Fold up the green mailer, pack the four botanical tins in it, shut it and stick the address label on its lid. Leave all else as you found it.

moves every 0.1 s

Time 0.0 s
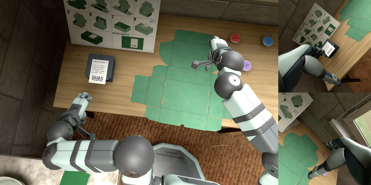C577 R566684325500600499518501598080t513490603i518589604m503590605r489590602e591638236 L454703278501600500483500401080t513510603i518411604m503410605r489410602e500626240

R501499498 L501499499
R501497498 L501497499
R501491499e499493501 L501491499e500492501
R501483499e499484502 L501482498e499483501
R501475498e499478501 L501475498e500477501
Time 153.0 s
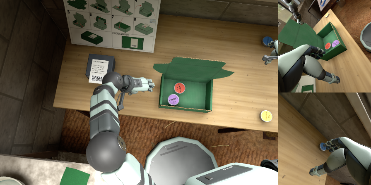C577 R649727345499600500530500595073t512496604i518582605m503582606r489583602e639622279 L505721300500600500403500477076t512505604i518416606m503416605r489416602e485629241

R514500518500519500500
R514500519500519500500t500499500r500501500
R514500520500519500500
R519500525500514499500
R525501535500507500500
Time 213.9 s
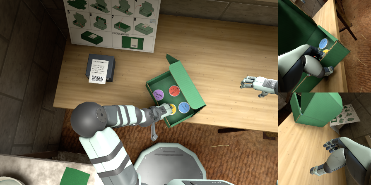C577 R621721301500600500414500551070t513498604i518580605m503580605r489581602e621624256 L531748279500600500411500454027t513479604i518440605m503438605r489438602e470640262

Li500498501
Lt500500501i500501500m500501500r500502500
Lt500496500i500505500m500505500r500505500
Lt500495500r500505500
Lt500495500i500505500m500505500r500505500
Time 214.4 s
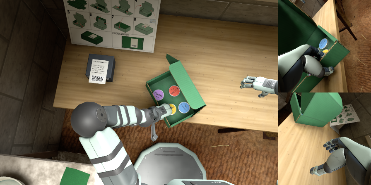C577 R621721301500600500414500551070t513498604i518580605m503580605r489581602e621624256 L531748279500600500411500454024t513479604i518443605m503442605r489442602e470641262

Lt500496500i500505500m500505500r500505500
Lt500496500i500505500m500505500r500505500
Lt500496500i500505500m500505500r500505500
Lt500496500i500505500m500505500r500505500
Lt500496500i500505500m500505500r500505500
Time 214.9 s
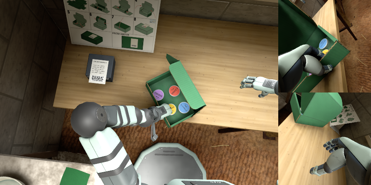C577 R621721301500600500414500551070t513498604i518580605m503580605r489581602e621624256 L531748279500600500411500454009t513473605i518451605m503450605r489450602e470641262

Lt500495500i500505500m500505500r500505500
Lt500495500i500505500m500505500r500505500
Lt500495500i500505500m500505500r500505500
Lt500495500i500501500m500504500
Lt500492497i500506498m500502499
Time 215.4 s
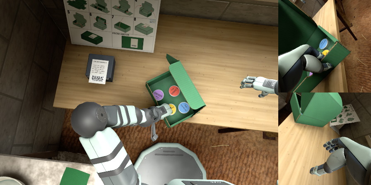C577 R621721301500600500414500551070t513498604i518580605m503580605r489581602e621624256 L531748279500600500411500454000t513468605i518456606m503456606r489456603e470640262

Lt503476488i499515493m501506496r501505498
Lt506463476i498521488m501511493r501507497
Lt507460472i499522486m501511493r501507497
Lt507459472i500524486m501512494
Lt506461473
